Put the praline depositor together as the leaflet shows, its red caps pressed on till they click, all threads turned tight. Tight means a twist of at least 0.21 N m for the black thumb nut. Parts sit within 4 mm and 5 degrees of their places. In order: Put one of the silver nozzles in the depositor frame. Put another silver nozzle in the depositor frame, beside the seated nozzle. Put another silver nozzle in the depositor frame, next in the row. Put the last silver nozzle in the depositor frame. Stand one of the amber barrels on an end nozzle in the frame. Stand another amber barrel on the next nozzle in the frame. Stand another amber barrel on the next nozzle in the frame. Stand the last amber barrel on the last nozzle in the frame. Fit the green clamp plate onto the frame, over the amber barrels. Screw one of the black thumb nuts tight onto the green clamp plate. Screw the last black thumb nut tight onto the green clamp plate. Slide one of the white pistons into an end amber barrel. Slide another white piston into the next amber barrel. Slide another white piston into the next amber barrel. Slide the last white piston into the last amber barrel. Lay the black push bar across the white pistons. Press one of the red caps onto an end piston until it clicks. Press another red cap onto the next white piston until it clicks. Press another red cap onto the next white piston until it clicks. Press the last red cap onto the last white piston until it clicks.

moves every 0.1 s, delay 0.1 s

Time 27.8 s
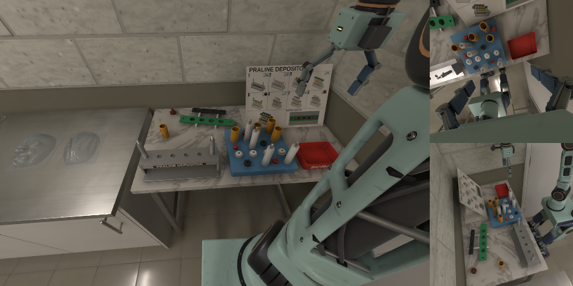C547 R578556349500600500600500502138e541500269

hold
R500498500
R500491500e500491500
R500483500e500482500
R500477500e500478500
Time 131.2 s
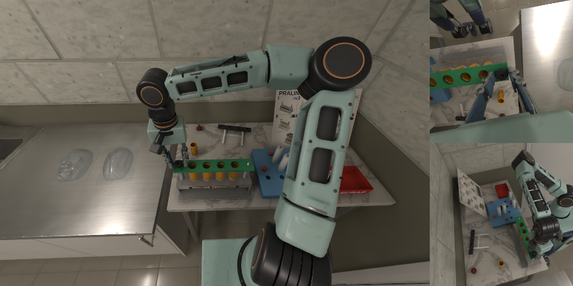C547 R467612331500600501406500466037e554536327

R500500500500444499500
R500501500500448500500e500527517
R500501499500468500500
R500500500500488500500
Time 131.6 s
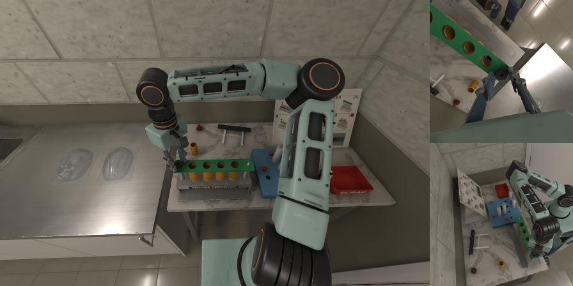C547 R467612331500600500456500410037e555546334

hold
hold
R500500500500502500485
R500500500500506500500
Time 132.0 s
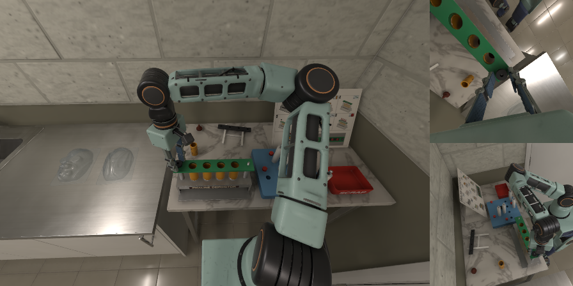C547 R467612331500600501460501408037e554546334

R500500500500524500500
R501500500500543500500
R501500500500553500500e500476484
R501500500500556500493
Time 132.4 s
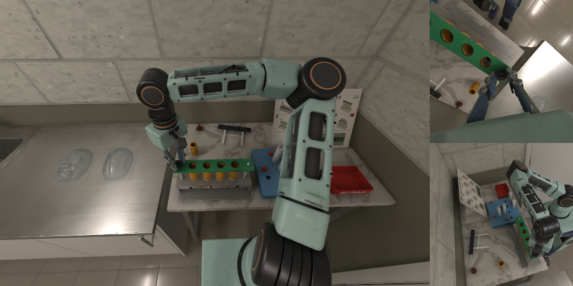C547 R467612331500600500424500435027e554539329

R501500500500557500500
R501500500500556500500
R501500500501555500500e494474478
R501500500501556500500
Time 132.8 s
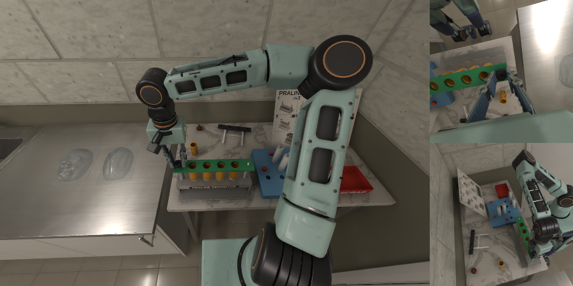C547 R467612331500600500401500513027e553527320

R501500500500556500500
R501500500500553500500
R501500500501540500500
R501500500501527500500
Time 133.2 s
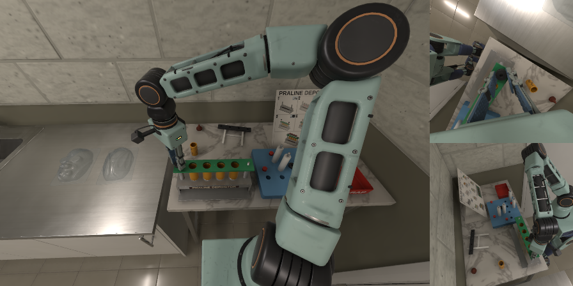C547 R467612331500600500441500581027e548517309

R501500500500520500500
R501500500500518499500e495494493
R501500500501518499500
R501500500500521500500
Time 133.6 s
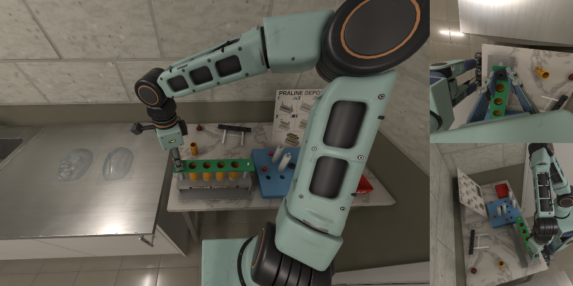C547 R467612331500600500468500595027e546513305

R501500500500534500500
R501500500501547499500
R501500500500555499500e482485475
R501500500500553500500
